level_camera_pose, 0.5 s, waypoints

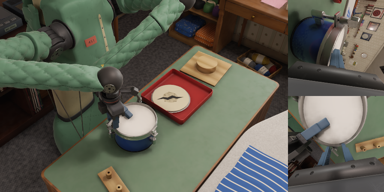R -107 937 788, 0 100 0, 51 0 -86, 36. L -50 961 840, 72 34 -61, 27 -94 -21, 0. Base. Camera 1926, 1 71 70, 100 -1 0
R473734447500600500551500414036 L487740460572534439527406479000 B500500500

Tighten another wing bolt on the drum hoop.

R469734447500600500551500414036 L487743460571537440529407476000 B500500501
